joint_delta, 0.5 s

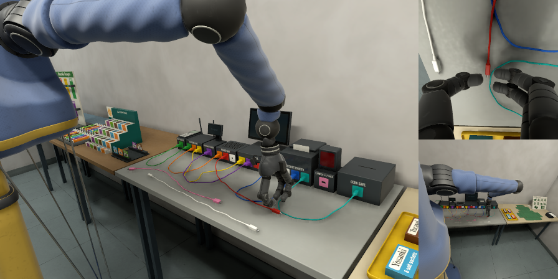R joints 44 89 -78 100 -59 -13 112, 449 -775 43, -3 -11 -99, 98 -21 0, 18, tips 0 -21 159, 15 19 160, -15 20 160. Torso joints 883. Base. Camera -368 -1119 570, 77 56 -31, 57 -82 -9

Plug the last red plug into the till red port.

R496500498499509504496501t500499501i500500500m500501500 B500500500
